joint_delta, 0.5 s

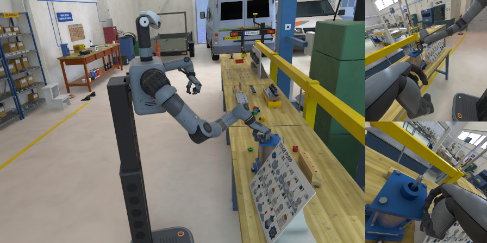R joints 33 18 -49 78 -4 -83 87, 634 -112 222, 5 -3 -100, 83 -56 6, 1, tips 17 33 107, 25 57 109, 6 44 72, -13 40 64. L joints -33 68 33 119 118 -84 -33, 331 379 394, -33 -28 -90, -64 77 0, 10, tips 18 -28 108, 26 -65 109, 6 -44 74, -13 -40 67. Torso joints 914. Base. Camera 45 -1383 933, 11 92 -38, 99 -15 -7

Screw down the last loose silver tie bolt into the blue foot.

R626306600193478296821502t500498500i500501500m500500500r500500500 L498499503503500500501500t500500500i501500500m500500500r500500500 B500500500
